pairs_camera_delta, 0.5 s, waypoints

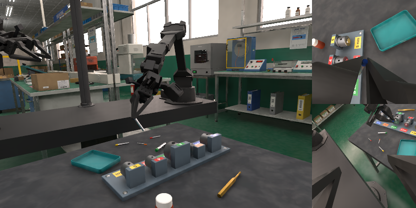R -357 -143 668, 84 50 21, 4 33 -94, 66. L -55 32 582, -25 85 -46, -35 36 86, 6. Camera 261, -4 -98 -20

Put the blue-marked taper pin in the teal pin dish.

R: position x=+0 y=+0 z=+0 rotation rx=-0.1 ry=+0.0 rz=+0.0 | L: position x=-100 y=+39 z=-1 rotation rx=-7.9 ry=+10.2 rz=-16.0 grip=-6
